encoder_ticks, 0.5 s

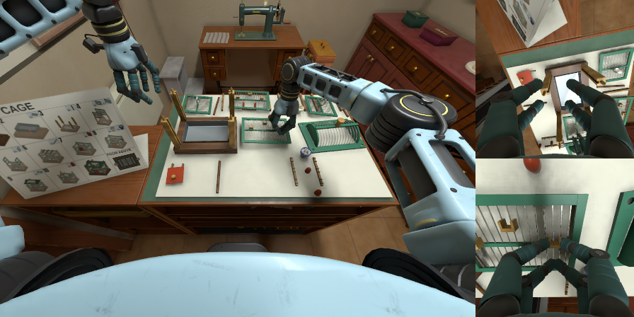R joints 86 22 -96 55 97 -91 123, 568 -173 62, -17 0 -98, -1 -100 0, 11, tips 19 -13 129, 19 14 130, -19 4 130, -19 -4 130. L joints 114 46 -99 83 105 -100 -155, 522 259 259, 0 0 -100, 98 -20 0, 33, tips 19 25 131, 19 -25 131, -19 -25 131, -19 24 131. Torso joints 712. Base. Head 0 57. Camera 125 1 539, 54 0 -84, 0 -100 0
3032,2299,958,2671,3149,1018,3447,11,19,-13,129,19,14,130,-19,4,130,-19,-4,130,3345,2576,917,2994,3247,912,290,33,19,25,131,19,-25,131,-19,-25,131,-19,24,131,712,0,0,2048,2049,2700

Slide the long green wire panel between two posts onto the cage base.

3131,2309,986,2689,3188,914,3462,0,19,16,111,19,-30,96,-19,-34,93,-19,34,94,3345,2575,917,2993,3247,911,289,33,19,25,131,19,-25,131,-19,-25,131,-19,24,131,712,0,0,2048,2050,2700
